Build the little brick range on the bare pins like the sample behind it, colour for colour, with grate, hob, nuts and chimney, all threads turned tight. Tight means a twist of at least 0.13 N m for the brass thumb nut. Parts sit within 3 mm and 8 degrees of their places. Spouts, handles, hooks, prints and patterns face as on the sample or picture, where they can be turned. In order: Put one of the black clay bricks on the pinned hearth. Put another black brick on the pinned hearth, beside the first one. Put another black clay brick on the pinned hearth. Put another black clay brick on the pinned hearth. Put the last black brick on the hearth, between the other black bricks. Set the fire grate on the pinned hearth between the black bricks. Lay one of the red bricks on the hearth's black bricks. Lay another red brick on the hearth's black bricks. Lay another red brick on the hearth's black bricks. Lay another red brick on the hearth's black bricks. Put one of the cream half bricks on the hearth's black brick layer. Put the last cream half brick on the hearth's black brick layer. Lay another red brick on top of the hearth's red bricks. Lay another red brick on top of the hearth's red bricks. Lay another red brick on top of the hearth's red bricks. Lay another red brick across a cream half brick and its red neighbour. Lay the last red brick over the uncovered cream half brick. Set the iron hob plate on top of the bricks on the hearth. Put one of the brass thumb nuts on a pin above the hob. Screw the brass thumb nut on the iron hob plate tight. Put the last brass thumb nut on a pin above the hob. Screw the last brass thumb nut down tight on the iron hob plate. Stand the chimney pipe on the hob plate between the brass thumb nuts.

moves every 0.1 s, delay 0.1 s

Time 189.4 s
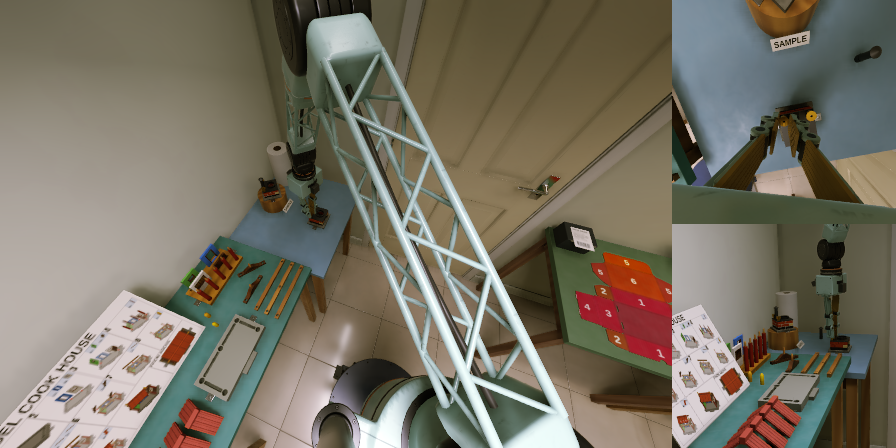C556 R467715417499600500571501570019e492530361

R500500499500513499500
R500500499500506500500
hold
hold
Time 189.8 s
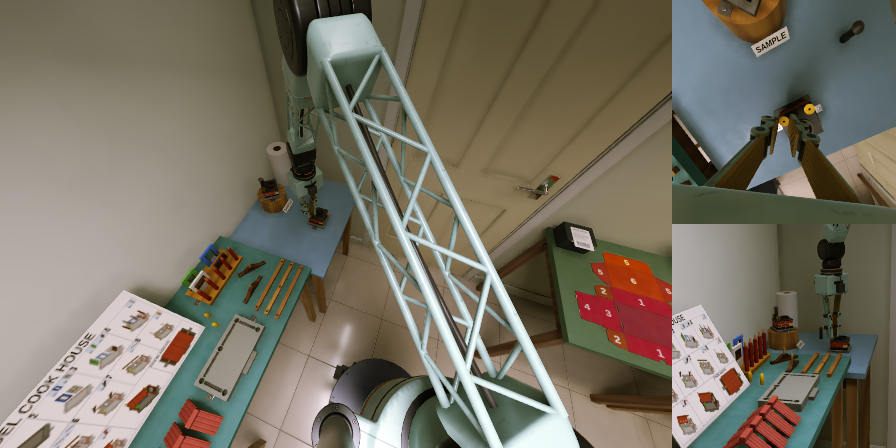C556 R467715417500600500582500557019e492530361

R500500500500500500510
R500500499500500500508
hold
hold
hold
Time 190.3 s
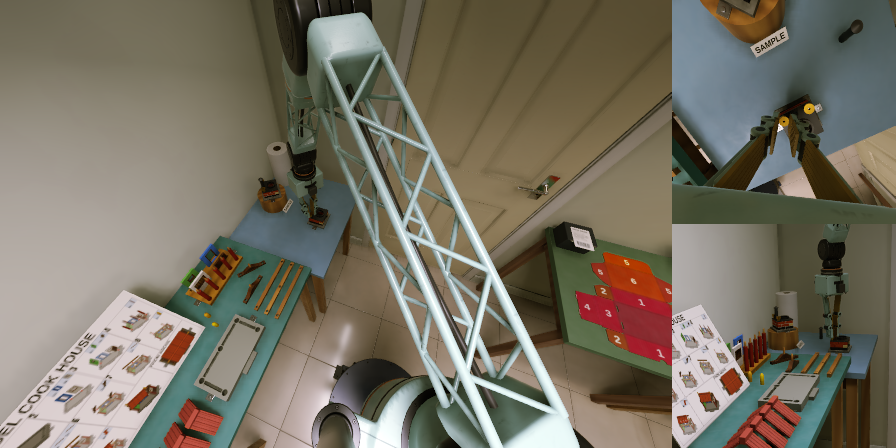C556 R467715417500600500582500557019e492529361

R500500500
R500500501500499500500
R500500501500495500500
R500500500500489500500
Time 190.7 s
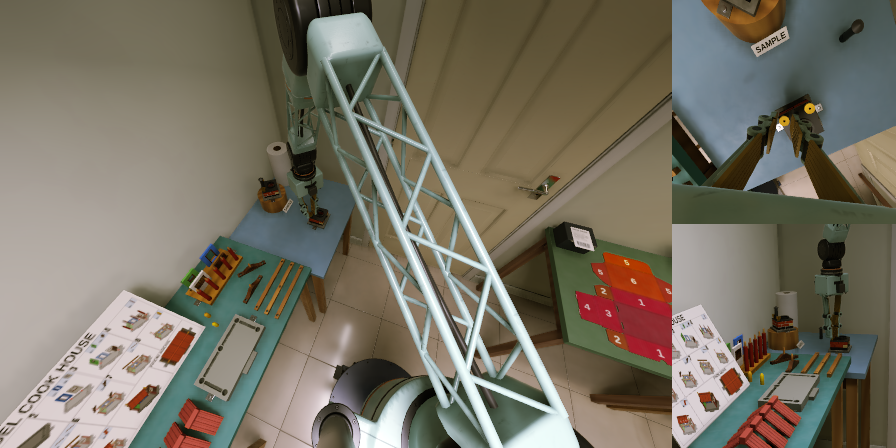C556 R467715417500600500582500558027e492530361

R500500500500479500500
R500500500500470500500
R500500500500465500500
R500500500500462500500
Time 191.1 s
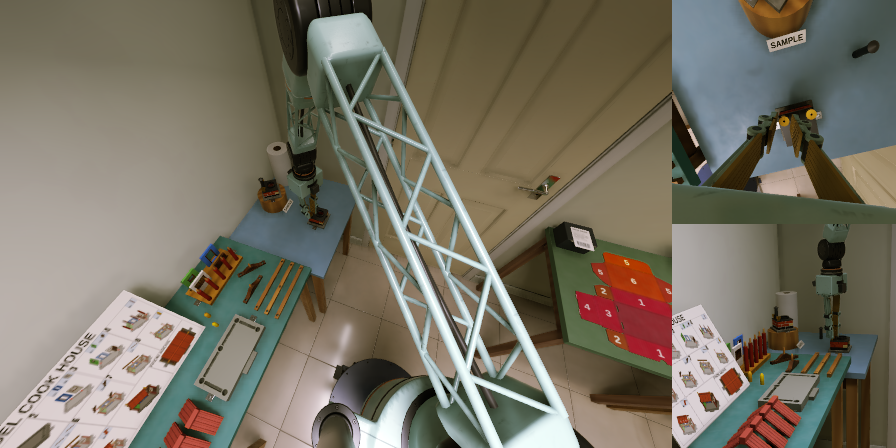C556 R467715417500600500558500581027e492530361

R500500500500462500500
R500500500500461500500
R500500500500461500500
R500500500500461500500
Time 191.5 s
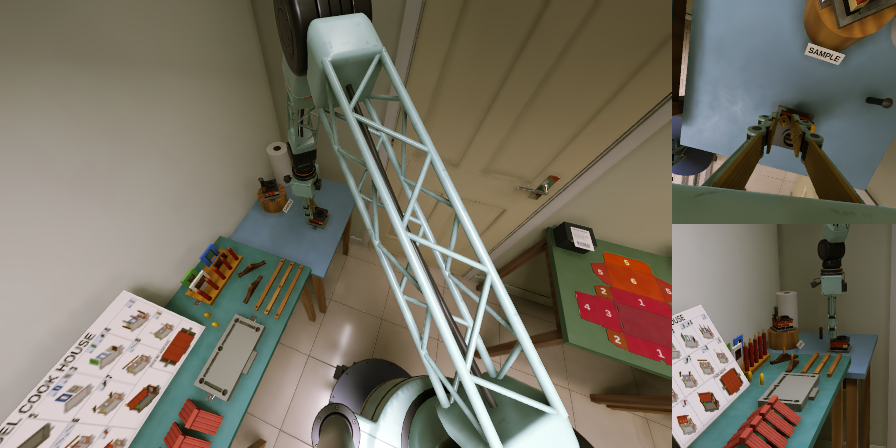C556 R467715417500600500506500600027e492530361

R500500500500462500500
R500500500500462500500
R500500500500462500500
R500500500500461500500
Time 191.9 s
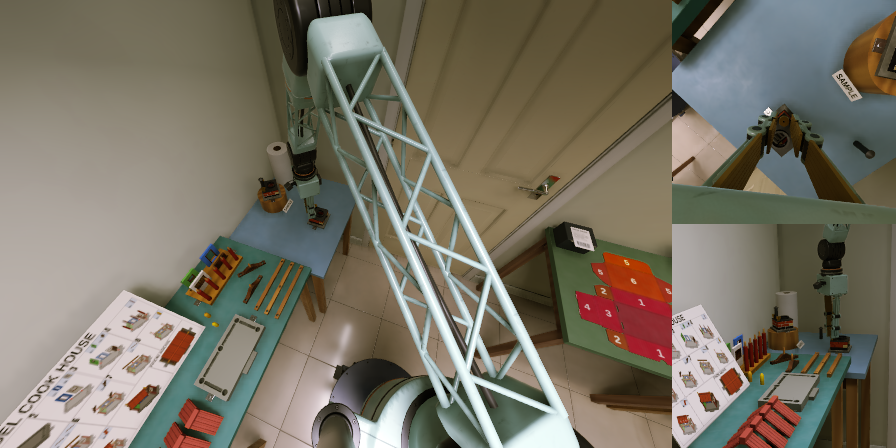C556 R467715417500600500452500588027e492530361

R500500500500461500500
R500500500500461500500
R500500500500462500500
R500500500500462500500
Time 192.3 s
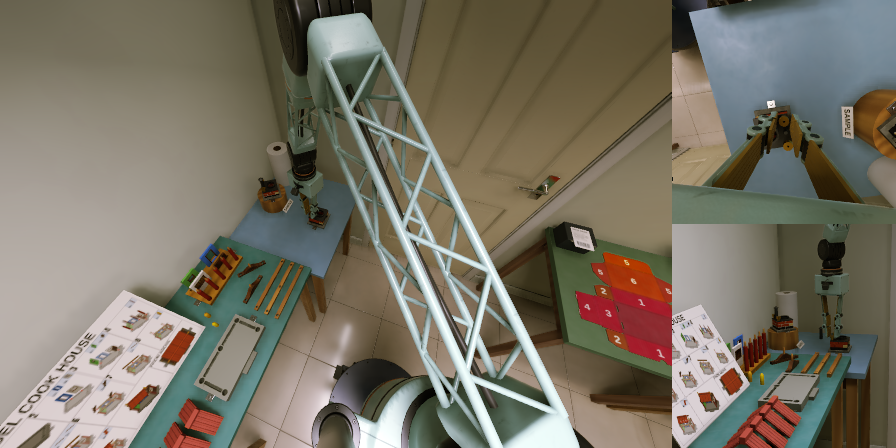C556 R467715417500600500413500549027e492530361

R500500500500461500500
R500500500500461500500
R500500500500462500500
R500500500500462500500
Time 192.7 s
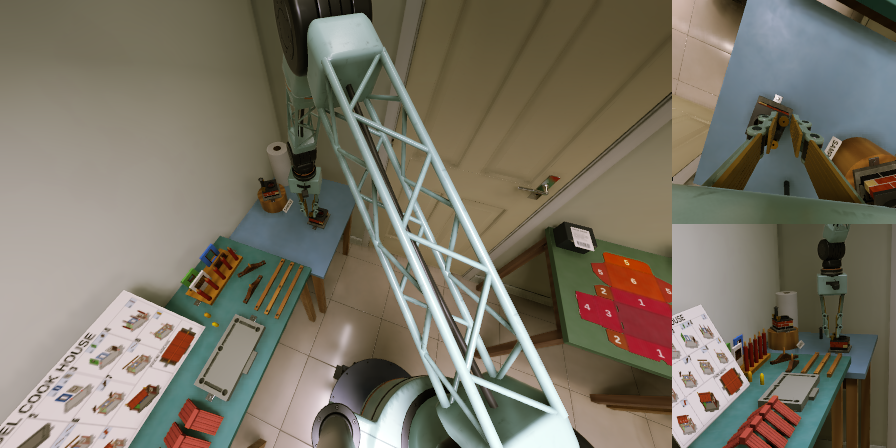C556 R467715417500600500400500495027e492530361

R500500500500463500500
R500500500500466500500
R500500500500475500500
R500500500500484500500
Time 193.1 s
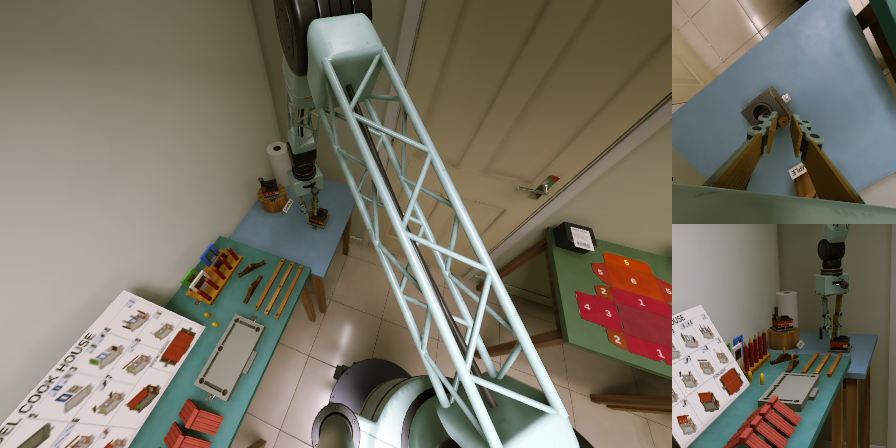C556 R467715417500600500415500447027e492530361

R500500500500492500500
hold
hold
R500500500500501500483
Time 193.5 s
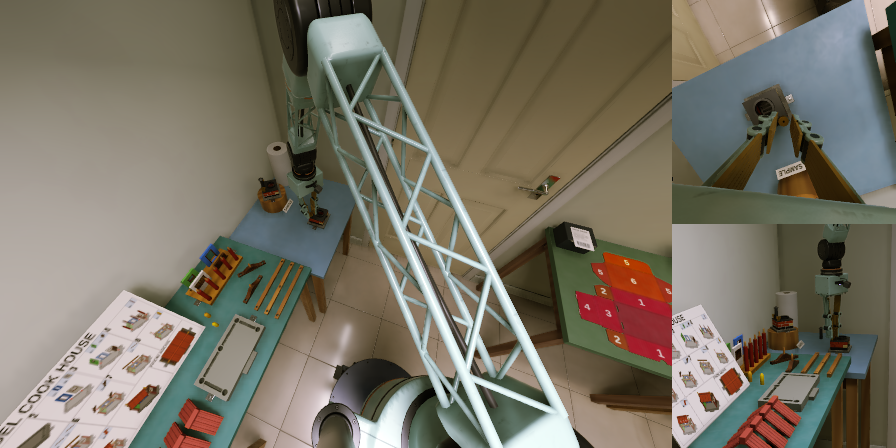C556 R467715417500600500421500438027e492530361

hold
hold
hold
hold
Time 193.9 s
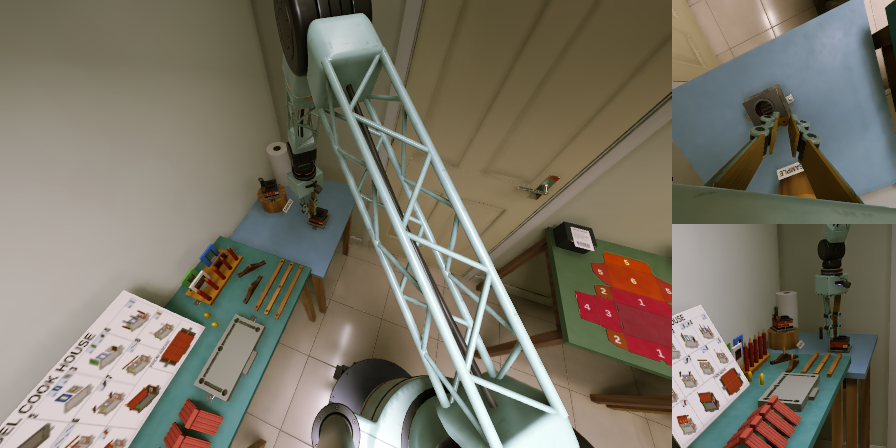C556 R467715417500600500421500439019e492530361

hold
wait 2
R500499500500504500500
R500499500500510500500
R500499500500520500500
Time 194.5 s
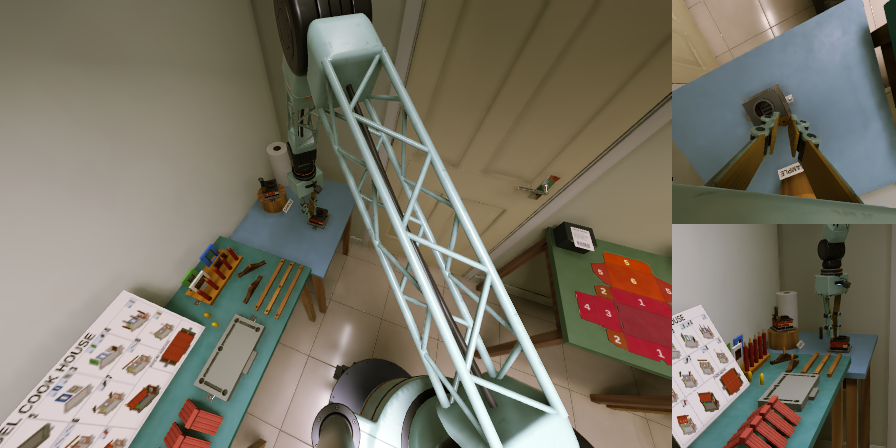C556 R467715417500600500417500444019e492530361

R500499500500528500500
R500499500500534500500
R500499500500536500500
R500499500500536500500
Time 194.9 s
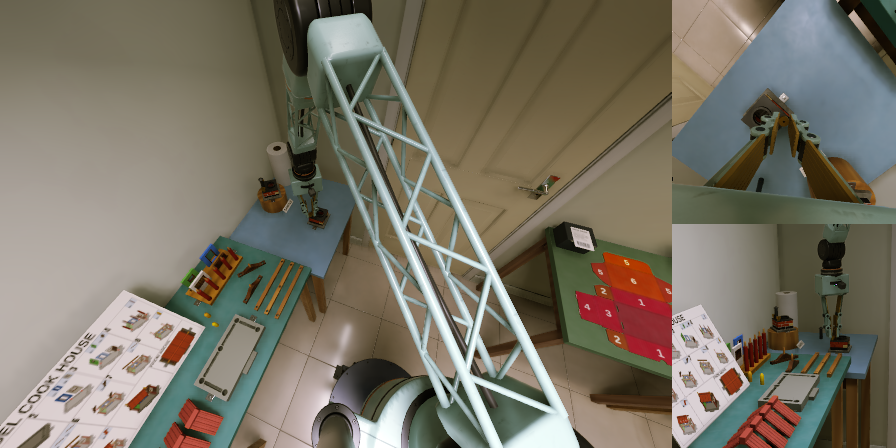C556 R467715417500600500401500486019e492530361

R500499500500536500500
R500499500500536500500
R500499500500536500500
R500499500500537500500
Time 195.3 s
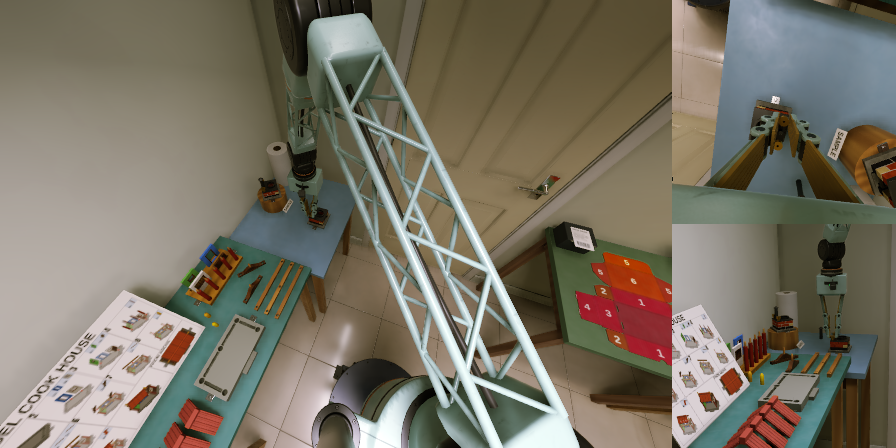C556 R467715417500600500407500538019e492530361

R500499500500537500500
R500499500500536500500
R500499500500536500500
R500499500500535500500
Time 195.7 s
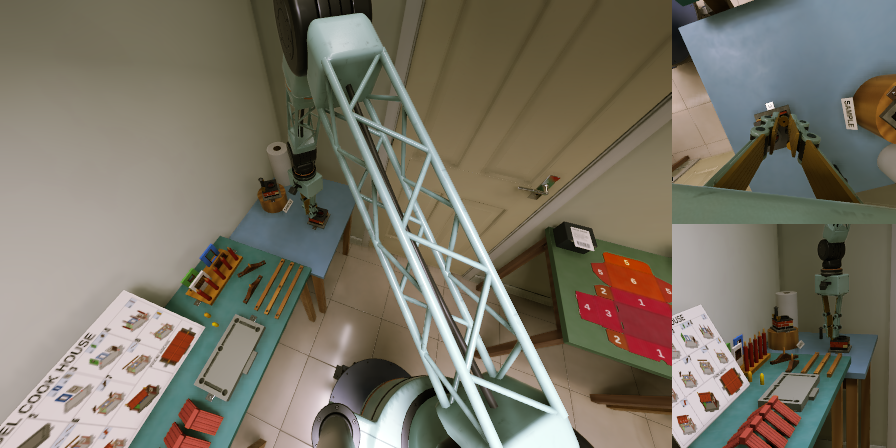C556 R467715417500600500439500579019e492530361

R500499500500532500500
R500499500500524500500
R500499500500515500500
R500499500500508500500
